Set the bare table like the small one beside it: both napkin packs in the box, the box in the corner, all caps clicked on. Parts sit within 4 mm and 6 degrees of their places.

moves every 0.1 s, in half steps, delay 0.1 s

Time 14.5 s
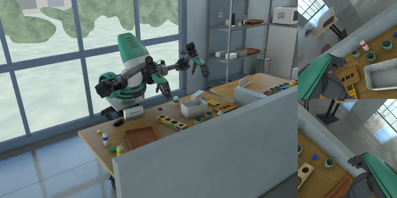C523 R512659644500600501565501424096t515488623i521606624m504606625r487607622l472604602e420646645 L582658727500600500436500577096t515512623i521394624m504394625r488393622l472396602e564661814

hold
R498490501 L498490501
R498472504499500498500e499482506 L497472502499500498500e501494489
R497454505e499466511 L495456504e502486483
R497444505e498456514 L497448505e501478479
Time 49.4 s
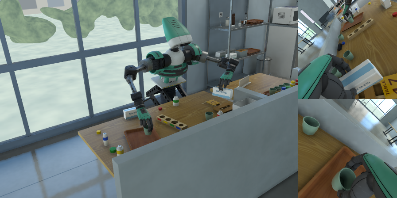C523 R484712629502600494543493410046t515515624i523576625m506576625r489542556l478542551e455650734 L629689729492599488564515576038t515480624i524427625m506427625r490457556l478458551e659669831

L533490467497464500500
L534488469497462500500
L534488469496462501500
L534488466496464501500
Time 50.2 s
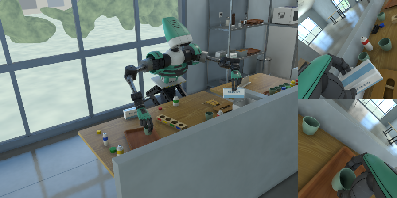C523 R484712628502600494543493410046t515515624i523576625m506576625r489542556l478542551e455650734 L645684714499598480513520597038t515480624i524427625m506427625r490457556l478458551e658667827

L533490467494462499500e494486479
L533490467494462499500
L533488467497464500500
L533490467497464500500
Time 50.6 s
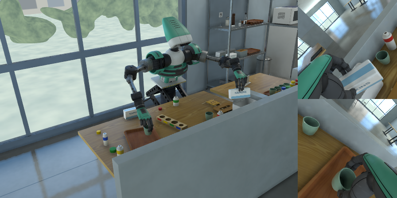C523 R484712628502600494543493410046t515515624i523576625m506576625r489542556l478542551e455650734 L652682706504597478485522596038t515480624i524427625m506427625r490457556l478458551e657664823

L533490467494462499500
L533490467496462498500
L531494471497466500500
L526506475497472500500
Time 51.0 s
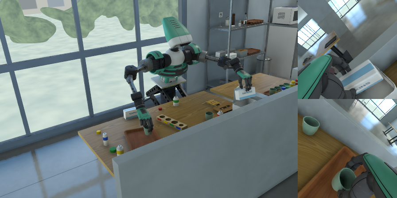C523 R484712628502600494543493410046t515515624i523576625m506576625r489542556l478542551e455650734 L660680699510597478459525588038t515480624i524427625m506427625r490457556l478458551e653662815

L516526482497480500500
L507538492499490498500
L504528499
hold
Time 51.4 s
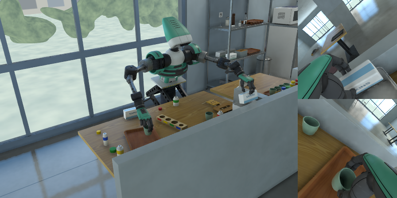C523 R484712628502600494543494410046t515515624i523576625m506576625r489542556l478542551e455650734 L663686696513597478449526582038t515480624i524427625m506427625r490457556l478458551e650663810

L498500501
hold
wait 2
L499512498501498502500t502486498i498507499
L498526497501496502500
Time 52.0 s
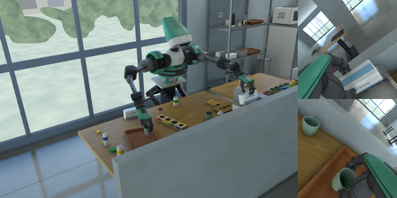C523 R484712628502600494543494410046t515515624i523576625m506576625r489542556l478542551e455650734 L663687696513597478449526582038t515480624i524427625m506427625r490457556l478458551e649664810

L496544498
L498556501e501518504
L501562502
R501500502 L501560502
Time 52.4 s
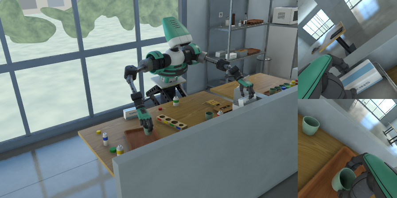C523 R484712628502600494543494410046t515515624i523576625m506576625r489542556l478542551e455650734 L663696695513597479447525581038t515480624i523427626m506427625r490457556l478458551e649667810

R500514503 L498552501
R498530504498502501500 L498542501
R500532503 L498532501
R500526503t500511499i500494500m500494499 L500524500t500489498i500506499m500505499
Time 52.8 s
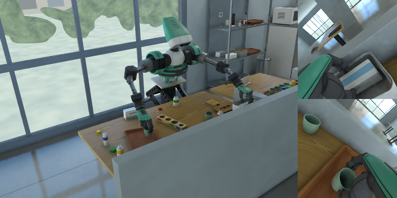C523 R484715629502600493542493410046t515515624i523576625m506576625r489542556l478542551e455651734 L663708695513597479447525581038t515480624i523427626m506427625r490457556l478458551e648672811

R500514503t500504500i500498500m500498500 L501514502t500496500i500502500m500502500
Rt500499500i500501500m500501500 Lt500501500i500499500m500499500
Rt500499500i500502500m500501500 Lt500501500i500499500m500499500
Rt500498500i500502500m500502500 Lt500502500i500498500m500498500
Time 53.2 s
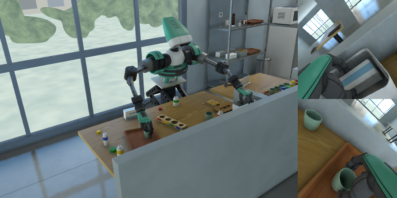C523 R484719629502600493542493410048t515514624i524577626m506577625r489542556l478542551e456652733 L663711695513597478448525581040t515481625i523426626m506426625r490457556l478458551e647673811

Rt500498500i500502500m500502500 Lt500502500i500498500m500498500
Rt500495500i500506500m500506500r500499501l500499501 L500498500
R500498500t500495500i500507500m500507500r501497503
Rr500499506l501498505
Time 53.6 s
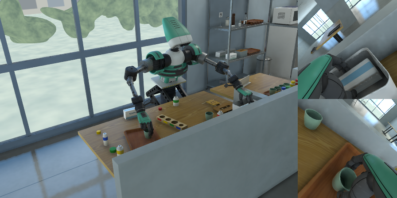C523 R484719629501600493542493410054t515512624i524580626m506580625r490542556l478542551e456652734 L663711695513597479447525581044t515483625i523424626m506424625r490457556l478458551e647673811

Rm500503500r500499505l501499503
R500494500l501499506 L500494500
R501472502r500500502 L498472501
R502448503500502500500t500497500i500503500m500503500r500500502l500499504 L498446501
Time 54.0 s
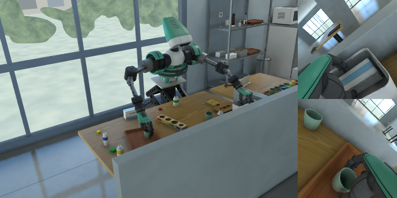C523 R484719629501600493542493410063t515508624i524585626m506586625r490540562l479540556e456652733 L663711695513597479447525581045t515483625i523423626m506424625r490457556l478458551e647673811

R510444513502508499500t500493500i500507500m500507500r500500502l500500502 L493426501r500501502l500501501
R519454521503516498500t500494500r500500502 L479420496501504502500t500502500i500498500m500498500r500502506l501502505e504464489
R529478531504526499500r500500502 L453446489504510502500t500507500i500492500m500492500r500501505l500502504e498472484
R540500538504534499500 L428478483506516501500t500512500i500488500m500488500r500501503l501502506e487488480
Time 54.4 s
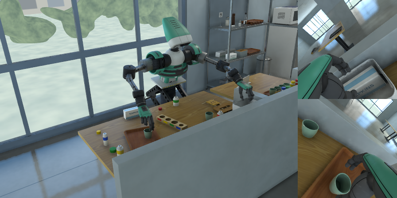C523 R486708631502600494536494407074t515502625i524591626m506591625r490540564l478539559e452649736 L661697695512597479448525582046t515484625i523423626m506423625r490458558l478459552e648668810

R542510541504538499500 L411508481507520502500m500490500r500502503e480502478
R542508541506538498500 L404518478507522502500r500502503l501500504
R540508542506538498500 L404526481507522502500r500501503l500500502
R541508539504538499500 L403526479507522502500i501499500
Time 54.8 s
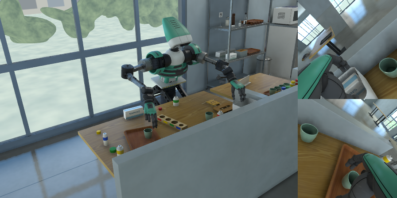C523 R495709640501600497510497401076t515501625i524592626m506592625r490540566l478539560e449648739 L643696691509598482460520589068t515495625i523412626m506411625r490461563l479461558e644667805

R541508539504538499500 L403526479506522501500r500499501
R542508541506536498500 L403524479504522502500r500499501
R540510542506536498500e521490481 L404524478505522503500r500499501e461500470
R542510541506538498500 L404524478507522502500e456496466
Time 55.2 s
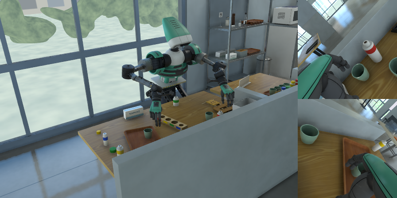C523 R504711649501600499482500402076t515501625i524592626m506592625r490540566l478539560e451648737 L621702686505599485475516596070t515496625i524411626m506411625r490460565l478461559e637669799

R542508541506538498500 L403522479506520501500e451500467
R540510542507536499500 L406522480504520502500e448502469
R539508540507536499500 L424518483504516502500e455498474
R542508541506538498500 L446514489504512502500e467492480
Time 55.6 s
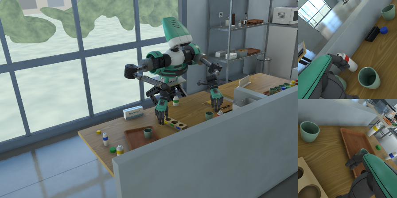C523 R513713658503600502455503411076t515501625i524592626m506592625r490540566l478539560e457646733 L600707682501599489491511599070t515496625i524411626m506411625r490460566l479461559e626669791

R542510541506538498500 L472506494e484494490
R541508539506536498500 Le498498497
R533506533504528499500 L500500500
R524504524503520500500
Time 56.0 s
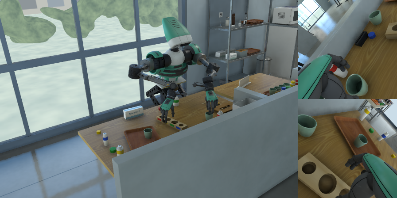C523 R522715667505600505432507427076t515501625i524592626m506592625r490540566l478539560e465646728 L592709680500600491496509600070t515496625i524411626m506411625r490460566l479461559e622668788

R510502513503512500500
hold
R500498500
hold
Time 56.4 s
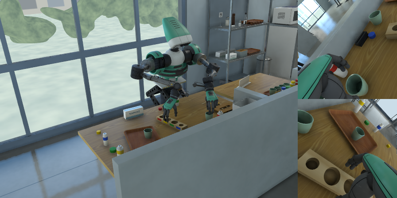C523 R525716670506600506425508435076t515501625i524592626m506592625r490540566l478539560e469646726 L592709680500600491496509600070t515496625i524411626m506411625r490460566l479461559e622668788

hold
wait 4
R500516503 L500516503500502500500e503498500
R498532504502500499500 L500534503e504498502
R500536503 L503540500e498504501
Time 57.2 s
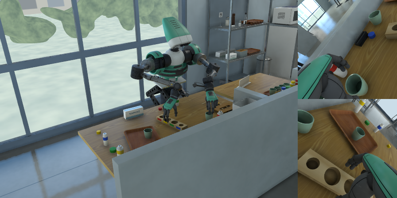C523 R525717671506600506425508434076t515501625i524592626m506592625r490540566l478539560e469646726 L592711680500600491496509600070t515496625i524411626m506411625r490460566l479461559e622668789

R498532501 L502536499e496510501
R500518500 L498522501
hold
hold
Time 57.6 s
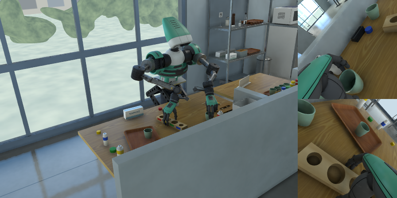C523 R525724671506600507425509434076t515501625i524592626m506592625r490540566l478539560e470648725 L593718680500600491497509600070t515496625i524411626m506411625r490460566l479461559e622669789

Rt500502500i500498500m500497500 Lt500498500i500501500m500503500
Rt500504500i500496500m500495500 Lt500496500i500503500m500505500
Rt500504500i500496500m500495500 Lt500496500m500505500
Rt500504500i500496500m500495500 Lt500496500i500503500m500505500
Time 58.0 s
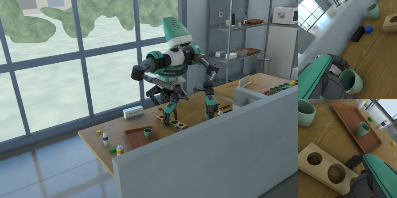C523 R525724671506600507425509434072t515503625i524590626m506590625r490540566l478539560e470648725 L593718680500600491497509600067t515494625i524412626m506414625r490460566l479461559e622669789

Rt500504500i500496500m500495500 Lt500496500i500503500m500505500
Rt500504500i500496500m500495500 Lt500496500i500504500m500505500
Rt500504500i500496500m500495500 Lt500496500m500505500
Rt500504500i500495500m500495500 Lt500496500i500504500m500505500
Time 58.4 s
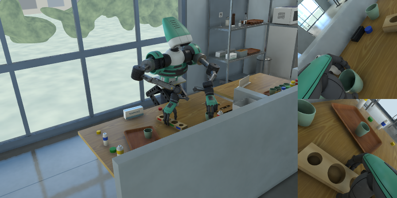C523 R525724671506600507425509434062t515508625i524585626m506584625r490540566l478539560e470648725 L593718680500600491497509600057t515489625i524416626m506420626r490460566l479461559e622669789

Rt500504500i500495500m500499500 Lt500496500i500504500m500505500
Rt500499500i500495500m500501500 Lt500496500i500504500m500505500
Rt500505500i500498500m500497500 Lt500501500i500505500m500500499
Rt501519498i499492499m500490498r500501498l501500498 Li500506500
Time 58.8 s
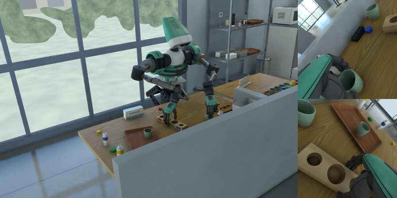C523 R525724671506600507425509434057t515510625i524581626m506582625r490540566l478539560e470648725 L593718680500600491497509600049t516487625i524421626m506424626r490460566l479461559e622669789

Rt502532494i498486498m500484496r500500497 Li500506500
Rt502535492i498483497m500483495r500500497l501500497 Li500501499
Rt502536491i499481497m499482495r500500497 Lt500492499i499502499m500502500
Rm499481495r500500497l501500498 Lt500486499i499505499m500505500r500500497l501499498
